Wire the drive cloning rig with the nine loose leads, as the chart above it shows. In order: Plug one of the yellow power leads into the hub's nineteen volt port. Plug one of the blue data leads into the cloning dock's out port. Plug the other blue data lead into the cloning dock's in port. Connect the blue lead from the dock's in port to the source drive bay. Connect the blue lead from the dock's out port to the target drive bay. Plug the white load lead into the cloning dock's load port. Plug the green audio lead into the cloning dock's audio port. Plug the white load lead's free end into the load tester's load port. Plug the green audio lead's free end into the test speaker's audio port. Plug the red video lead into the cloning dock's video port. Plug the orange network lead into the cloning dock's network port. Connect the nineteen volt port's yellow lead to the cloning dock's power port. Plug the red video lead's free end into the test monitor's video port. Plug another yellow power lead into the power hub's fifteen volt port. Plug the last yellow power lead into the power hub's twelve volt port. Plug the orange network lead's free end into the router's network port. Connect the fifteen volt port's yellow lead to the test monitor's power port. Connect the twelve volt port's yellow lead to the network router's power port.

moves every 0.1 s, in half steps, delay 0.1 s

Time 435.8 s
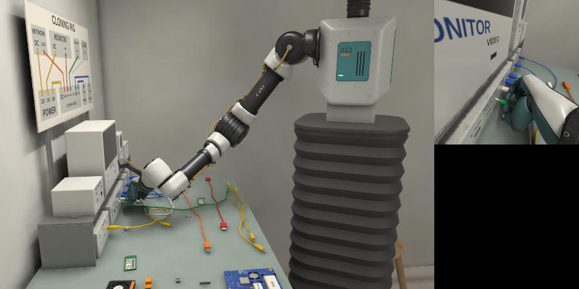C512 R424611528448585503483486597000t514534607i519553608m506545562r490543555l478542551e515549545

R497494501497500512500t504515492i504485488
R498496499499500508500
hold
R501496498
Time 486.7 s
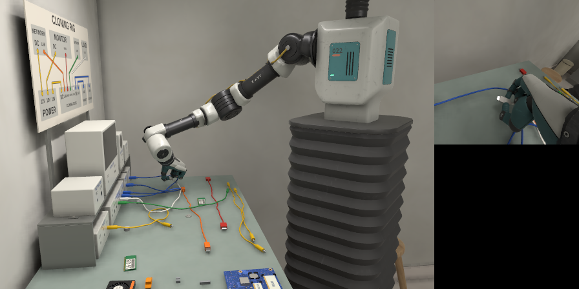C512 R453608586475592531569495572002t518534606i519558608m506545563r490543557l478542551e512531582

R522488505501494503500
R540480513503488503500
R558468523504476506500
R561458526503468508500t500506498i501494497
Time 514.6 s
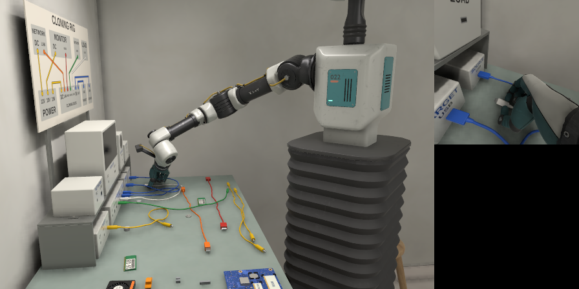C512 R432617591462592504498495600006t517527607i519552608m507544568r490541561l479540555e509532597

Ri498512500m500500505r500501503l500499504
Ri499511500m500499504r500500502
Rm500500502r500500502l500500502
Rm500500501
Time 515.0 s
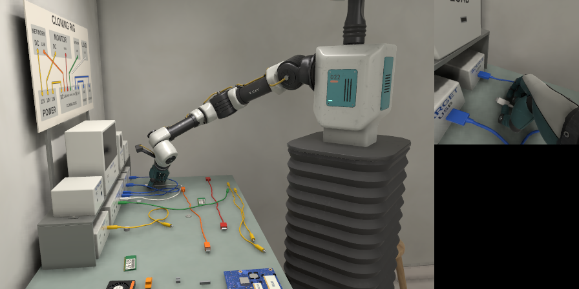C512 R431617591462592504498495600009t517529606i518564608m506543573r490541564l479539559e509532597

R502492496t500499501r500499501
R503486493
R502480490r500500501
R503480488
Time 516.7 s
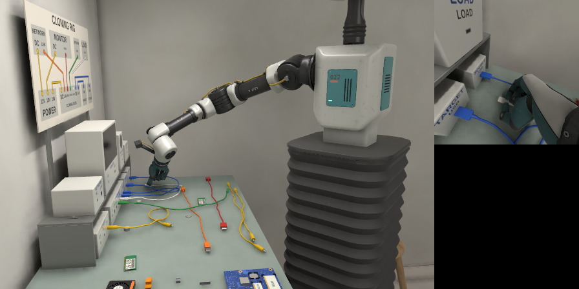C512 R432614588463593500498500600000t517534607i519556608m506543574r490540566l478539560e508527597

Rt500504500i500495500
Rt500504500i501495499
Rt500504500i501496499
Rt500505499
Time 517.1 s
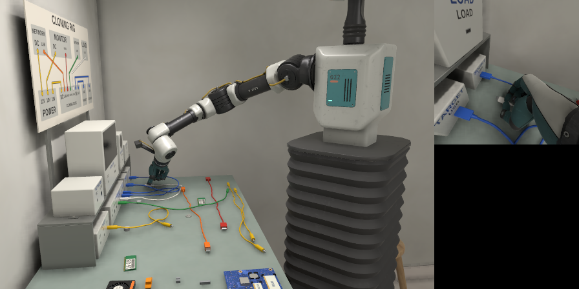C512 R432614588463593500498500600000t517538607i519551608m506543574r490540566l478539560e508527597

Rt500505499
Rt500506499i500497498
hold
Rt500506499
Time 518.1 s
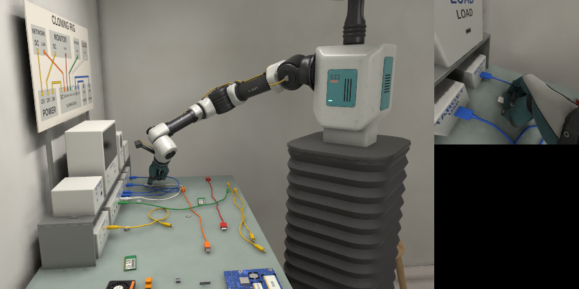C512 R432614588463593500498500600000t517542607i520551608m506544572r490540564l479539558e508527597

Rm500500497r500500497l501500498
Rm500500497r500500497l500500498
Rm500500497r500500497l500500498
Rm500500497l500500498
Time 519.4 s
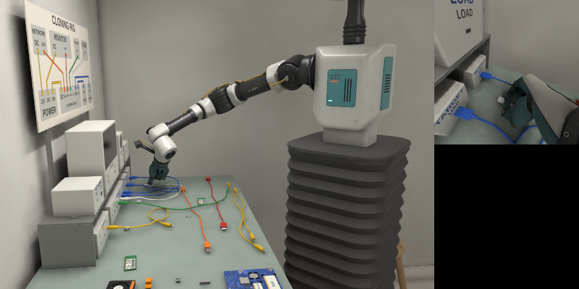C512 R432614588463593500498500600000t517541606i519552608m507544567r490541560l479540554e508527597

R502500510499496502500t501505497i501493497
R502502510t502509494i502490494m500500499r500501499l500501499
R502502505t502510494i501490494m500500497r500501497l500501498
R501502503
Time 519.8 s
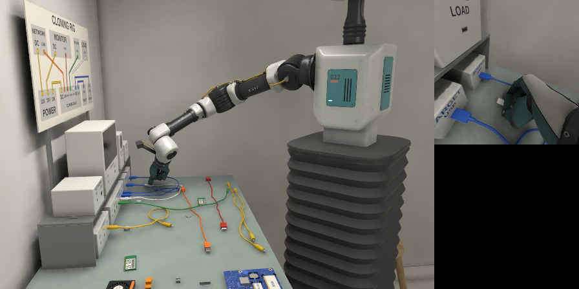C512 R432615590462593499497500600000t516541606i519551607m507544567r490541560l479540554e508526598

R501502503t502511494m500500497r500501497l500501498
R501502503i502490494m500501498l500501498
R501502503t502511494r499501498
R502502501m500501499
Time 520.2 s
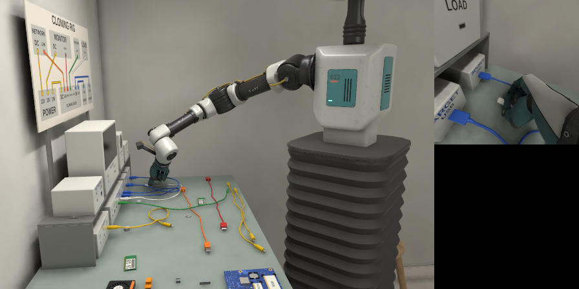C512 R431616591462593499497500600000t516541606i519551608m507544564r490542557l478542552e509527598

hold
R503500499
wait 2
R503502499t502510495i502491495
Rt502503497i501498497m500498503r500498502l500500501
R503504497t501495499i499507499m499499509r500498507l501498506
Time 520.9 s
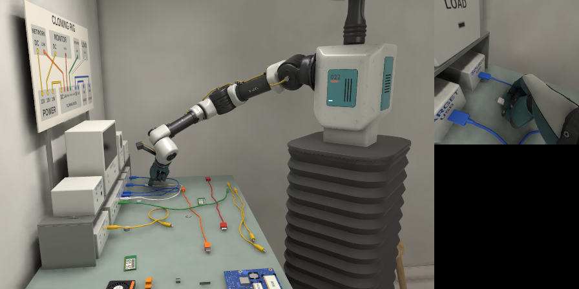C512 R431616591462592499497500600000t516541606i519551608m507545563r490543556l478542551e509528598

R503506497t501491500i499510500m500499507r500498508l501498507
R502506496m500500504
R502506496t500491503i499506502m500500502r500500504l500499503
R502506496t499492504m500500502
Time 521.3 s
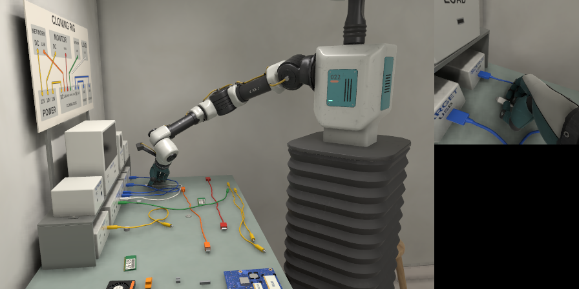C512 R431617591462592499497500600000t518537603i518560607m507543571r490540564l479540558e509529598

R502506496t499492504i499502501m500500502
Rm500500502
Rt498493504
Rt498493505
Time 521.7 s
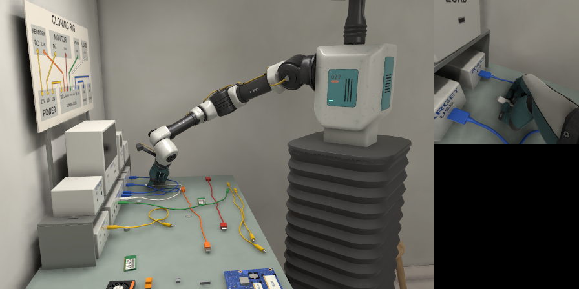C512 R431617590462592499497500600004t519534603i518562608m507543573r490540566l478539559e509530597

Ri500499499m500500501
Rt497494505
Rt498498503
Rt500503500i500499500
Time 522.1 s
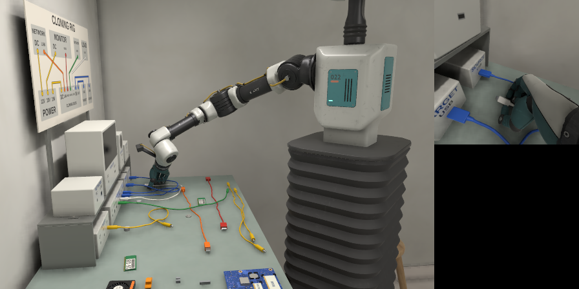C512 R431618590462593498497500600009t517528607i518562608m507543574r490540566l478539559e509531597

hold
R503500499t500504499
R503500497t500504500
R503498497t500504500
R502498496t500503500
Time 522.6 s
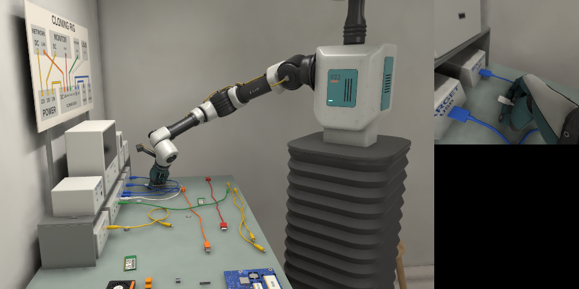C512 R431618590462592498497500600006t517531606i518561608m507543574r490540566l478539559e509531597

Rt500502499i500497499
R502498496t500505497i501494497m500500497r500500497l501501498
Rt501507496i502492496
Rt501505498i501495498m500500497r500500497l501501497
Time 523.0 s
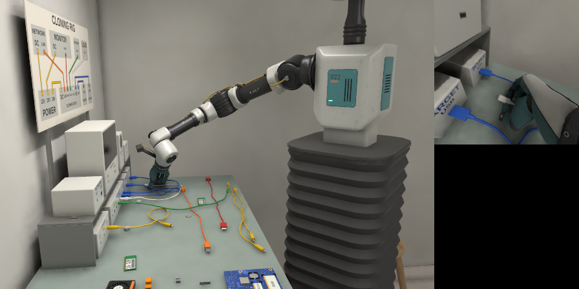C512 R432618589462593498497500600003t518533606i518560607m507543574r490540565l479539559e510531597

Rt500500501i500500501m500500497r500500497
Rm500500497l500500498
R503494499m500500497r500501497l500500498
Rt500501500i500499500m500501498
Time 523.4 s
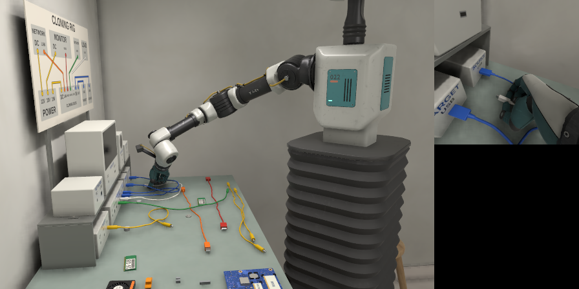C512 R432618589462593499497500600000t518536606i519557607m507543569r490540562l479540556e510531597

Rt500501500m500501500r500501500
Rm500500501r500500501l500500501
Rt500503499i500497499
Rm500500498r500501498l500501499
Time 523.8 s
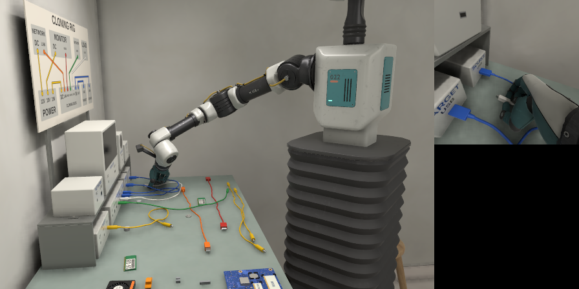C512 R432618589462593499497500600000t518535606i519557607m507544568r490541561l479540555e509531597

R501484498
R501472498t500503498i500497499m500500497r500501497l501501498
R502460501500502500500m500501498l500500498
R504460506501506498500m500501498r500501498
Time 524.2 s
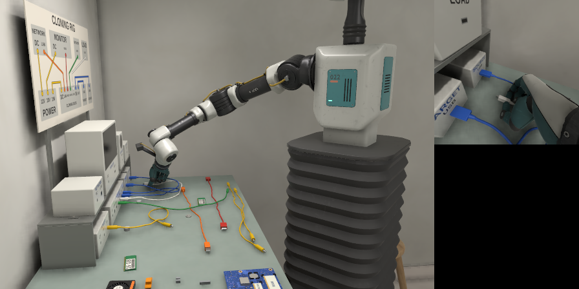C512 R431616589462592498497500600000t518536606i519556607m507544566r490542559l478541554e509529598

R507468514498514499500l500500499
R512480523498524499500
R516490533498534499500
R515492537496538500500
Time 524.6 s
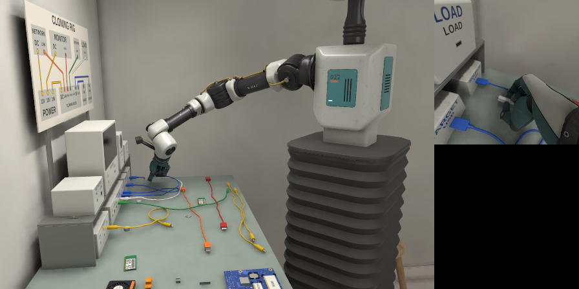C512 R432611592462593501505501600000t517536605i519556607m507545564r490543557l478541552e507522598

R516494539496540500500
R516494539497540501500
R518494538497540501500
R518494538497540501500
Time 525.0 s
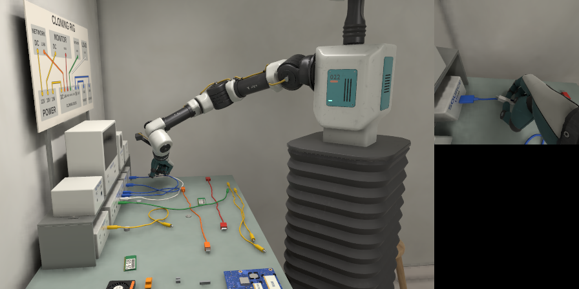C512 R435610600463593509531504595000t517536605i519556607m507545564r490543557l478541552e506523598

R516494539497540501500
R517496538497538501500
R514500532497534501500
R512504527499526502500
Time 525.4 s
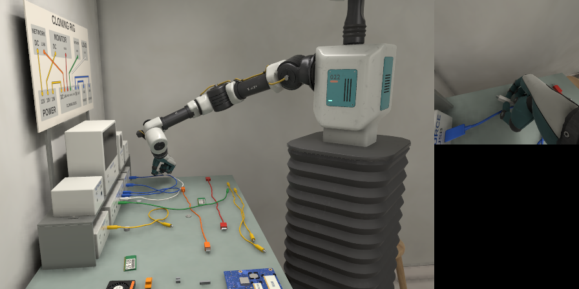C512 R438610608466593516555506583000t517536605i519556607m507545564r490543557l478541552e506525596

R507512520499518502500
R504518515500512500500
R502522510500508500500
R502520505
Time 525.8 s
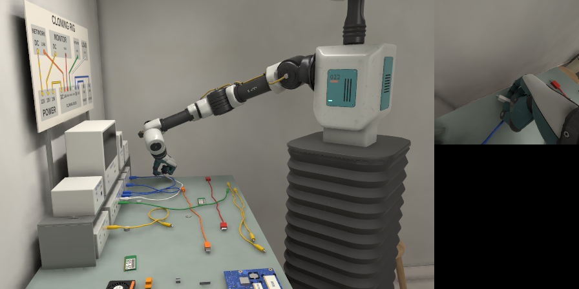C512 R439613613468593520567507574000t517536606i519556607m507545564r490543557l478541552e506530594

R503514503
hold
hold
hold
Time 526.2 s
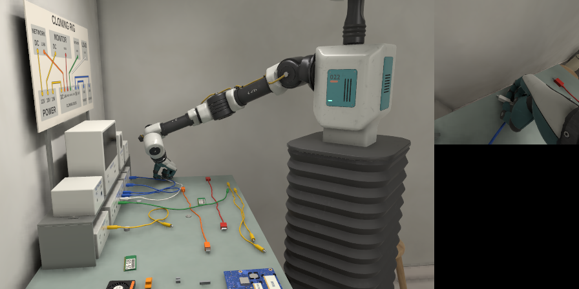C512 R439617614469593521568507573000t517536606i519556607m507545564r490543557l478541552e507533592

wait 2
R503494497500502500500
hold
R503494497
hold
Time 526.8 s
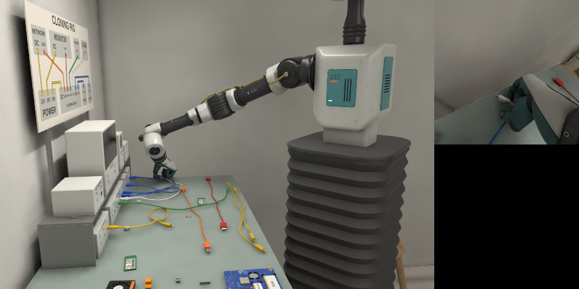C512 R439616614469593521568507573000t517536606i519556607m507545564r490543557l478541552e506533592

hold
R503496499
R503500499
R503504499
R503506497
R503506497
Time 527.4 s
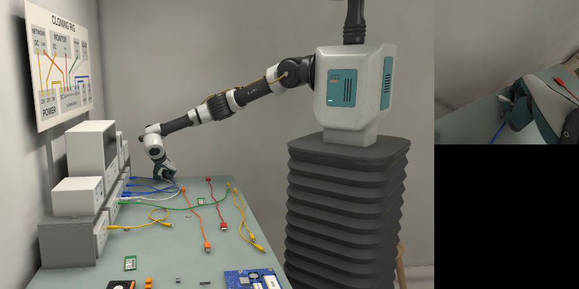C512 R439617614469593521568507573000t517536606i519556607m507545564r490543557l478541552e506534591

R505506498
R503504499
R503494499t501505498i501496499
Rm500500499r500500499l500501499
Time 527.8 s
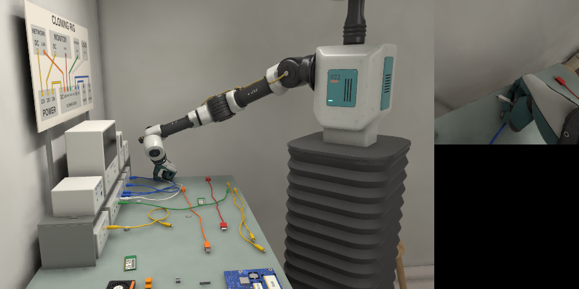C512 R439618614469593521568507573000t518536605i519555606m507545564r490543557l478541552e506535590

hold
Rt500506498
R503496497
hold
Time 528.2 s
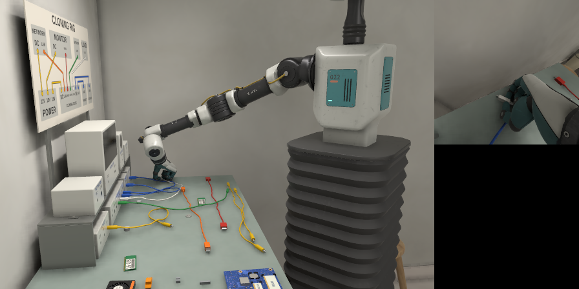C512 R439618614469593521568507573000t518536606i519555607m507545563r490543556l478542551e506535590

Rt500505497
R503492499t500500499i499501499m500499503r500499502l500499501
R503490499t500493501i499509500m500498507r500498506l501498505
R503488499t500490502i498513501m499500508
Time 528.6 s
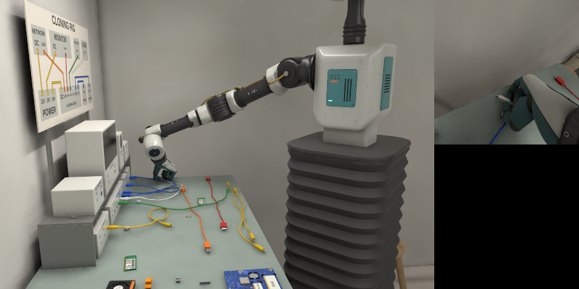C512 R439618614469593521568507573000t518536606i519556607m507544565r490542557l478541552e506535590

Rt499489501m499500506r500499507
Rt499494499m500500505l500500502
R504494500m500500503r500499503l500500502
hold
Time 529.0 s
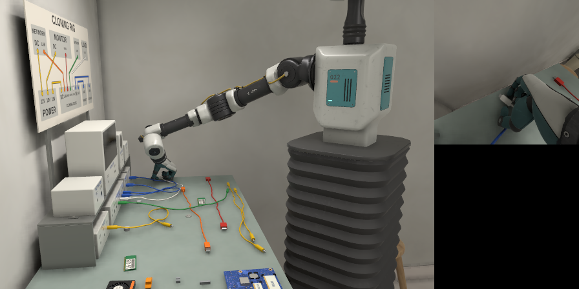C512 R439617614469593521568507573016t517525606i517568608m506543573r490540565l478540557e506534591

Rr500500501l500500502
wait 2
R503496497i500499499l501499501
R504496495497504501500t500503500i500496499m500500499r500500499l501499500
R504496495496510500500t500501501i500499500m501500500r499500500l501499501
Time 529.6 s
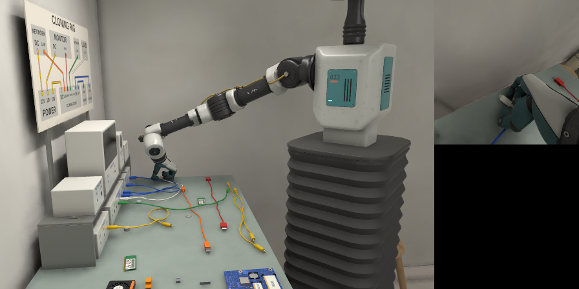C512 R439617614469593521568507573016t517525606i517568608m506544574r490540566l478540559e506534591

R504496495496512500500t501504499i501496499m500500499r500500499l500500499
R506496496496512498500t500499500i500499500m500500501r500500501l500500501
R506498496498510499500t500503499i500496499m500500499r500500499l500500499
R506500496t500499501i500501501m500500501r500500501l500500501
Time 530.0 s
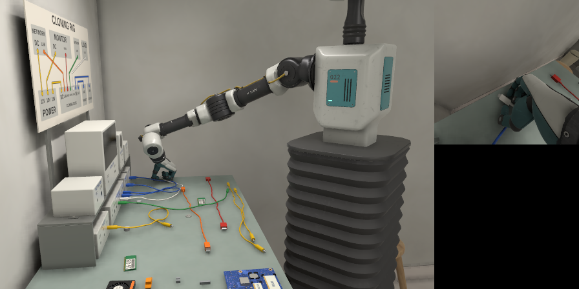C512 R439617613470593520573509568012t517528606i518565607m506544573r490540566l479539559e506534590

R503504497t500500501
R503504499
R504496500
R503494499i499502501r500500499
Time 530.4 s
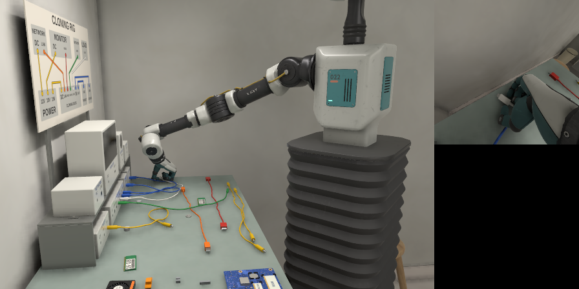C512 R440618613471593521575509566011t517528607i518565607m506543574r490540567l479539560e505535588

hold
Ri499502501
hold
hold
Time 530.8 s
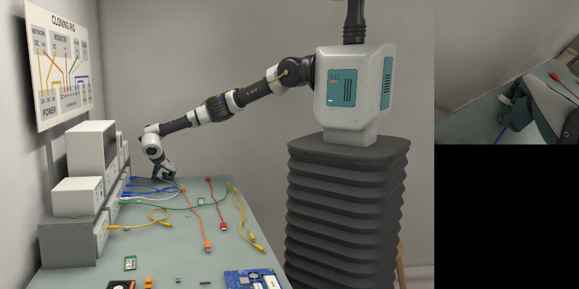C512 R440618613471593521575509566012t517528607i517566607m506544574r490540566l479539560e505535588

hold
hold
Rt500505500i500496501
Ri500495500
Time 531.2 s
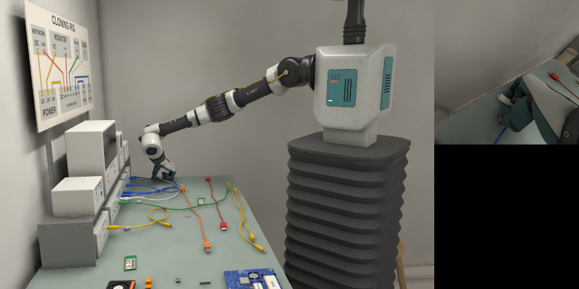C512 R440618613471593521575509566012t517528607i517566608m506544574r490540566l479539560e505535588

hold
Rt500502500i501494500
Ri501495500
Rt500498500i500499500
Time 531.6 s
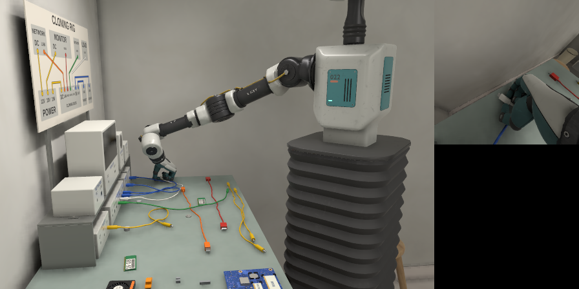C512 R440618613471593521575509566005t517532607i518560608m506543574r490540566l479539560e505535588

R503498499t500502498i500497498m500500499l500500499
Rt501505497i501495497m500500497r500500497l501500497
Ri501495498
Rt500503499m500500497r500500497l501501497
